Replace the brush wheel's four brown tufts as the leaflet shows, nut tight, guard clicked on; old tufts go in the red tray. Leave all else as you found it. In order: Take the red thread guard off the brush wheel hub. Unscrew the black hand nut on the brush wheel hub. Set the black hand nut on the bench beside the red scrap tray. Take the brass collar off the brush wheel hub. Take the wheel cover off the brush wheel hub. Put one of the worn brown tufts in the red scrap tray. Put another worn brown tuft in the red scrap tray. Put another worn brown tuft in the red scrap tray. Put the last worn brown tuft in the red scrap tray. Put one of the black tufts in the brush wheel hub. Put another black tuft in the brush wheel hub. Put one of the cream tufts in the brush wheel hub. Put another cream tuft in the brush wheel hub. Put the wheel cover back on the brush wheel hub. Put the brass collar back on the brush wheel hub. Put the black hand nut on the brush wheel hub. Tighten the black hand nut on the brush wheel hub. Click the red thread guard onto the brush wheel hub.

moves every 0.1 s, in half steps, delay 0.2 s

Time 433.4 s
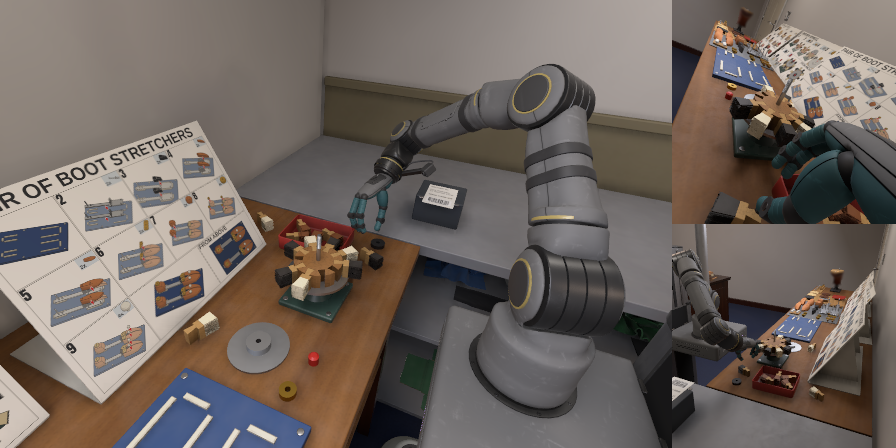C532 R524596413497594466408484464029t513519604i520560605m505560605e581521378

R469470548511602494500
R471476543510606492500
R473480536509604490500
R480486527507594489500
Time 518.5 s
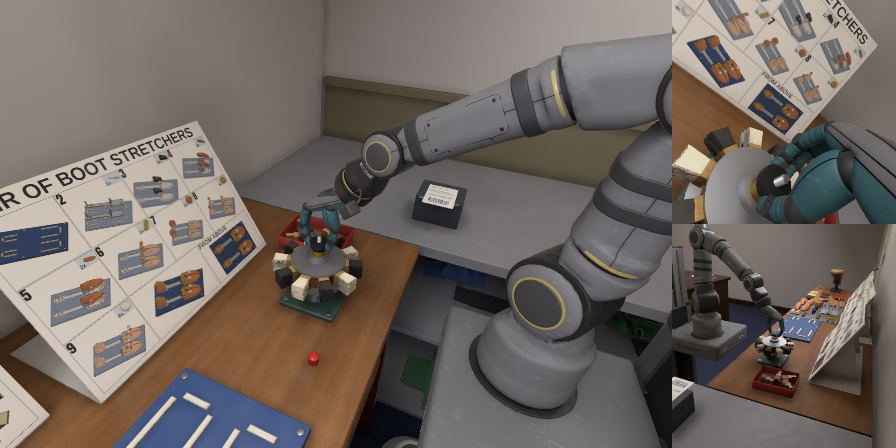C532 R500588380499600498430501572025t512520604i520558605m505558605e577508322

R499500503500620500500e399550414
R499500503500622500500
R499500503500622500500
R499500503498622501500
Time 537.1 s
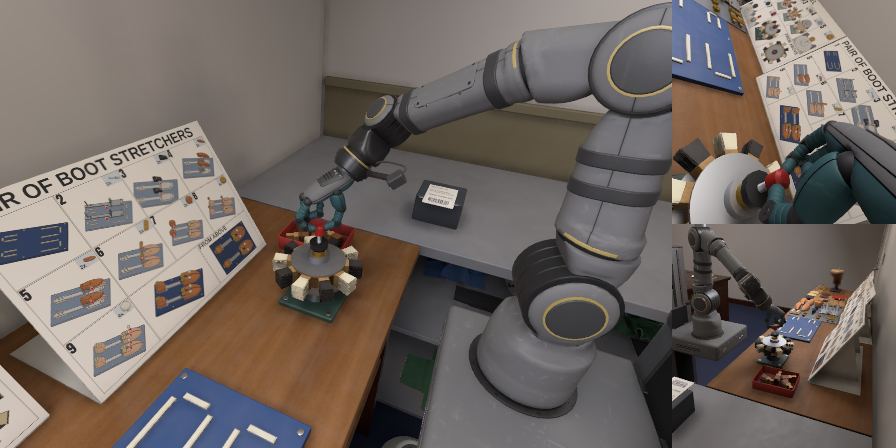C532 R499584381496600500404496471006t515525590i515550591m505538553e576506341

hold
R501502502
hold
hold
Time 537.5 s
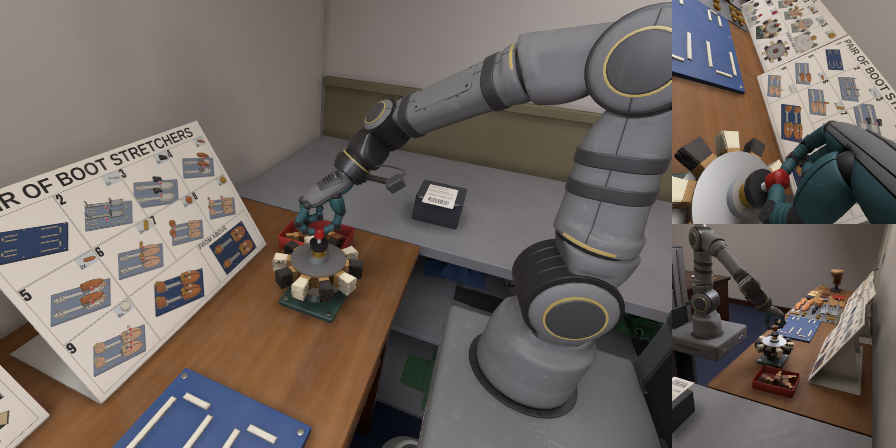C532 R499585381496600500404496471006t515525590i515550591m505538553e575506341

hold
R498502501t501515493i503486492m500500501
Rt503523486i505480485
R498504501t503524484i505478483
Rt504525484i505477483
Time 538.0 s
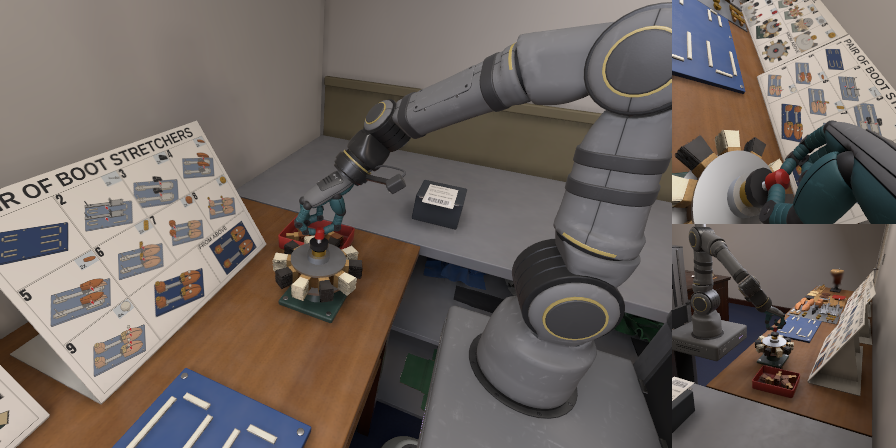C532 R499585381496600500404496471005t514526590i515550591m505538553e575506341

R501504502m500500499
hold
R499504503t506525483
hold
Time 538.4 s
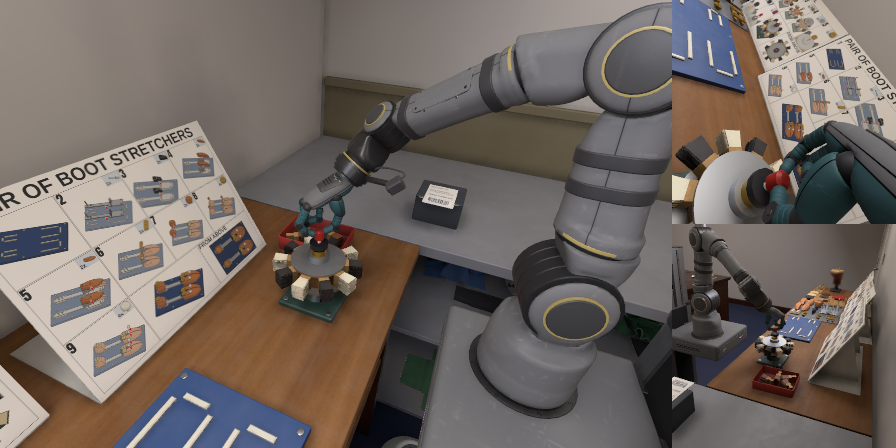C532 R499586380496600500404496471005t512526591i516550592m505538553e575506341

R499502503
R499502503
R499504503
R499508503
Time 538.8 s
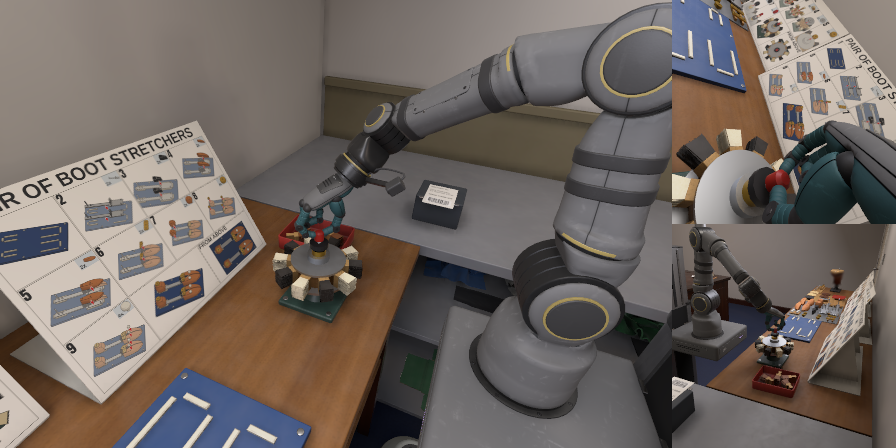C532 R499586381496600500404496471005t513526591i516550592m505538553e575506341

R499512503499502498500
R499516503
R499522503
R499526503
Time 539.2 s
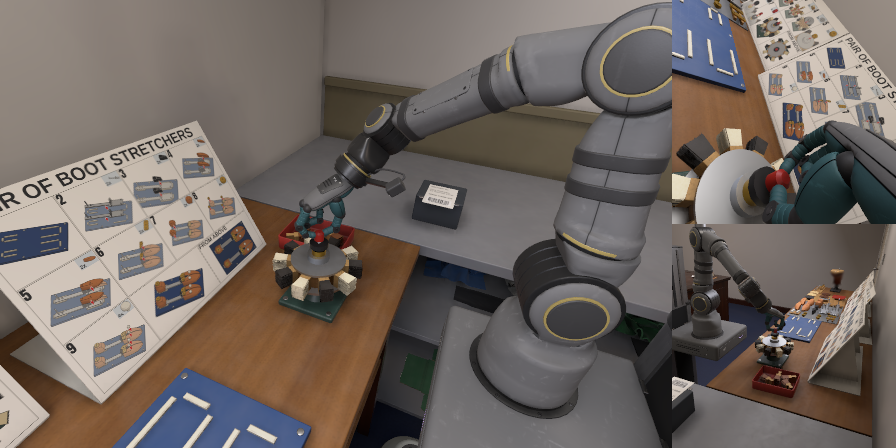C532 R499587381496600500404497472005t513526590i516550592m505538553e574506342

R499528503
R496532501
R498530501
hold
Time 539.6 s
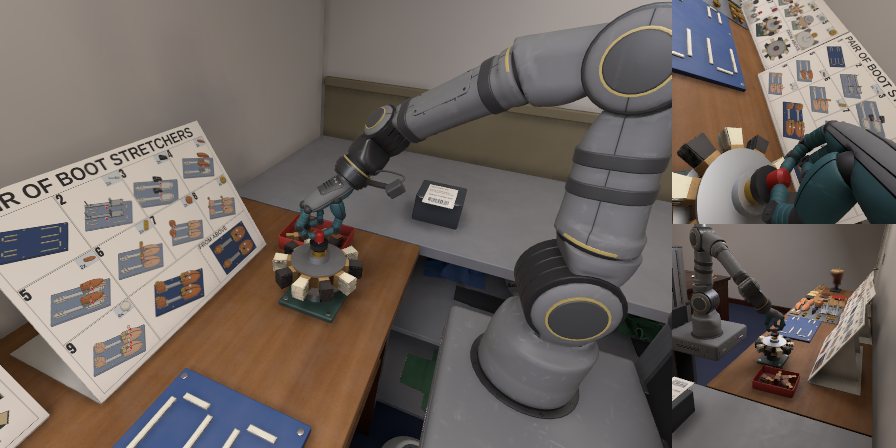C532 R499588381496600500404496472005t513527589i516550591m505538553e573506342

R500526500
hold
R501526502
R499526503
hold
R498526501
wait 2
R498518501t504522488i504479487
R498510501t504520489i504480488
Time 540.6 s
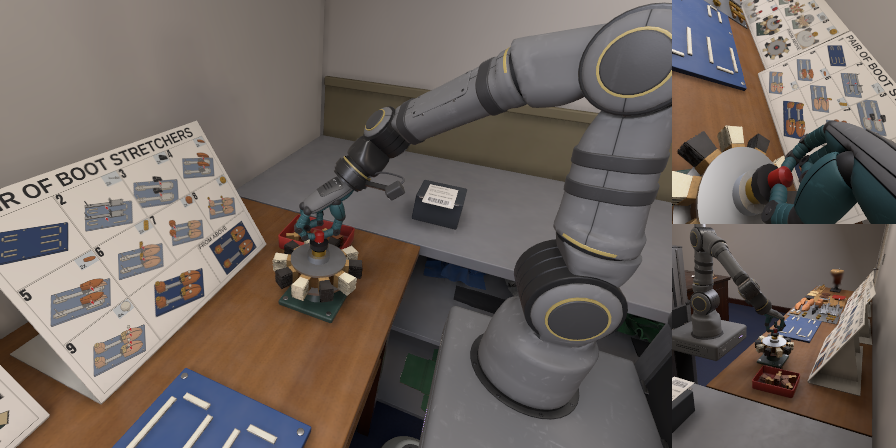C532 R499588381496600500404496472005t513527589i516551590m505538553e573506342

R498506501t504519491i504481490
R498500501t503518491i503482490
R499498503t503517491i503483491
R501496502i503484491
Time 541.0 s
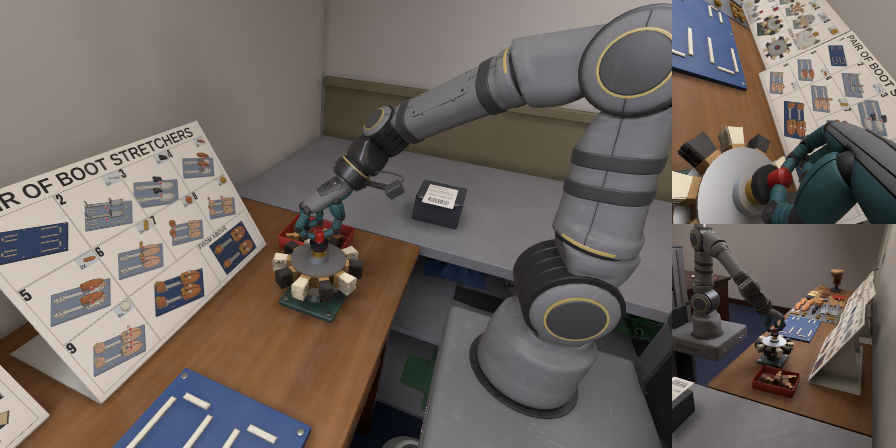C532 R499587381497600500404497472005t513526590i515550591m505538553e574507342

Rt503517491
Rt503516491
hold
Rt503515492
hold
Rt503512495i502488493
Rt501504498i501496498
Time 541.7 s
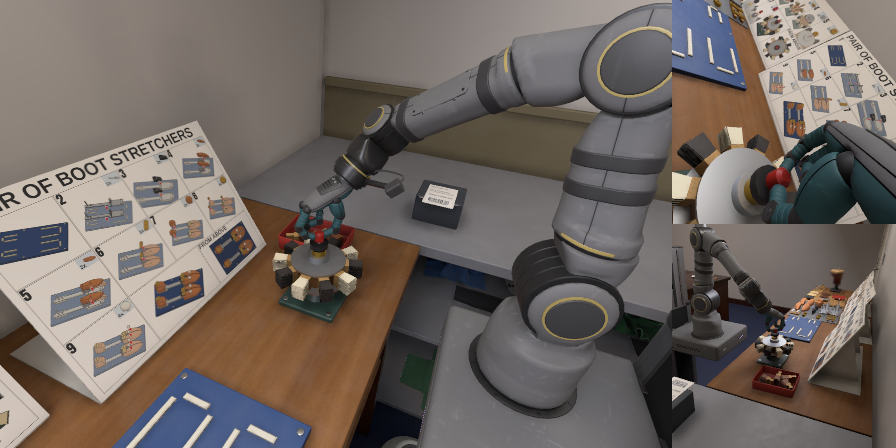C532 R499587381497600500404497472005t513526590i516550592m505538553e574506342

R498500501t500499500i500501500
Rt500498500
Rt500498500i500502500
Rt500498500i500502500
R501500502t499495500i499507499m500500501
R501494502t499488500i498511499m500499505
R501484502t499487501i498515499m500498506
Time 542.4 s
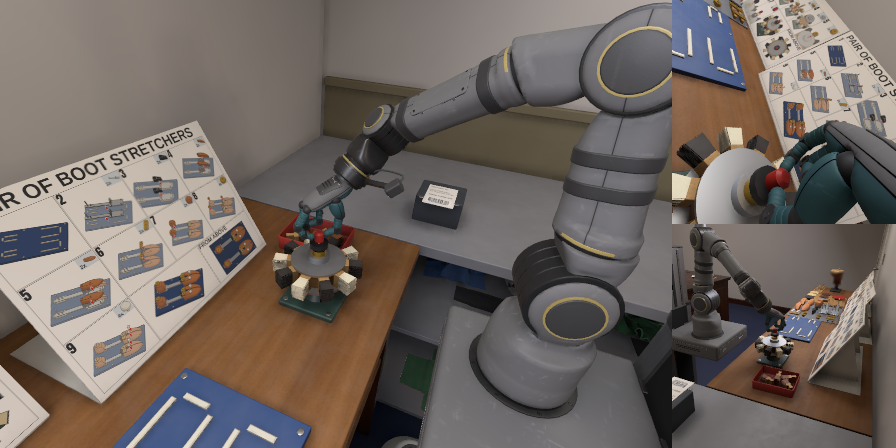C532 R499587381497600500404497472011t513523590i516554592m505538553e574506342

R500470500500502500500t500484507i498516505m500499506
R500456500500504500500t501486511i499517511m500500505
R504440499500506500500t502488511i499512511
R509428495500506500500t500493506
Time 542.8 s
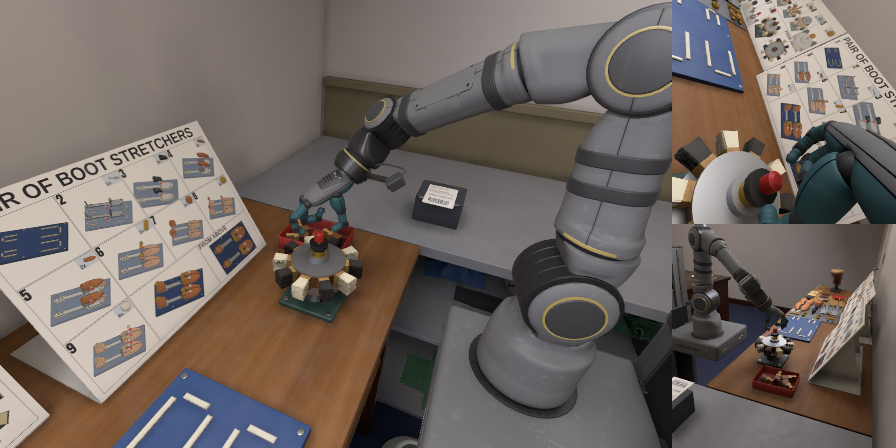C532 R499582381497600500404497473037t513505597i513574598m505536560e577506341

R517420489500506500500i500501502m500500501
R526416484500506500500i500500501
R535420478498506501500
R540428476498506501500
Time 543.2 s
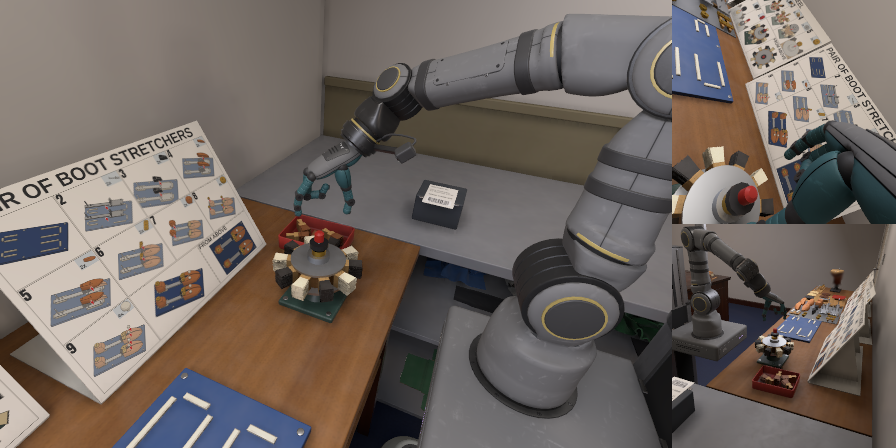C532 R502568379497600500403497477047t513498603i513580604m505536562e586507338

R537444479500506500500
R527458486499506498500
R514476492
hold
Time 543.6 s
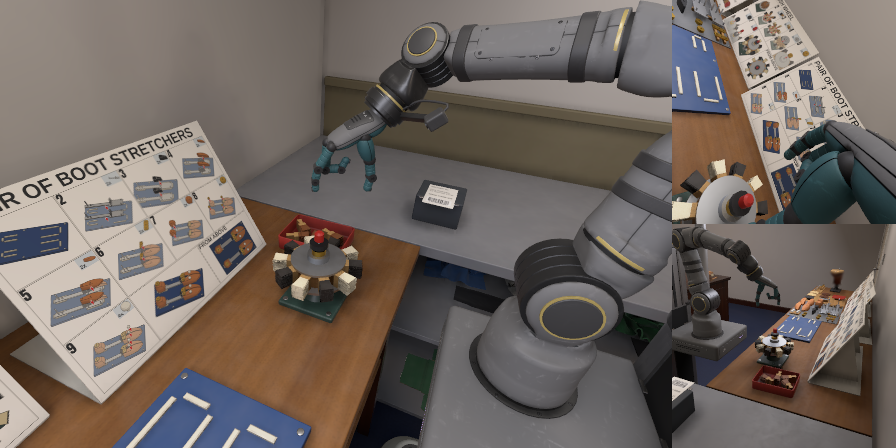C532 R509557375496600500402496481048t512498603i513580604m505536562e596509333

hold
hold
hold
hold
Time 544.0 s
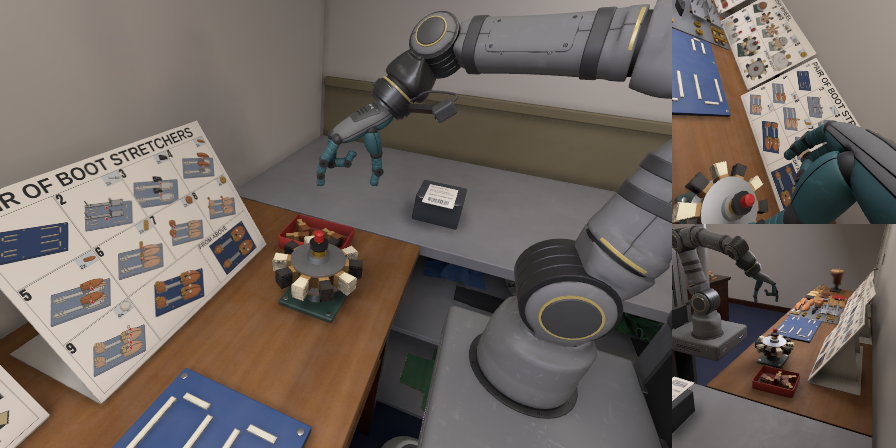C532 R510555374497600500402497482048t512498603i513580604m505536562e597509333

hold
hold
hold
hold
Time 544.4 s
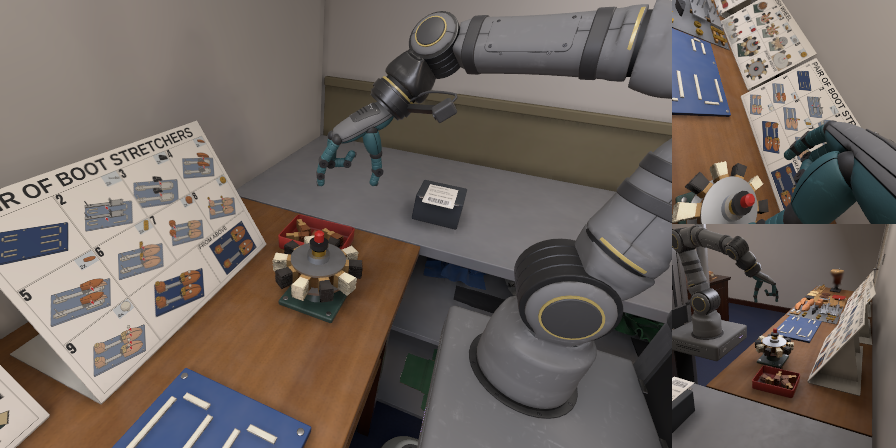C532 R510555374497600500402497482048t512498603i513580604m505536562e597509333

hold
hold
hold
hold
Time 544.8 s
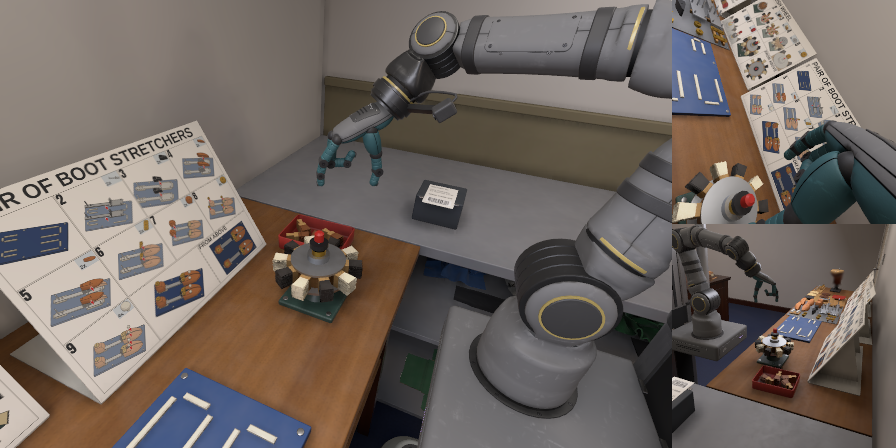C532 R510555374497600500402497482048t512498603i513580604m505536562e597509333

done
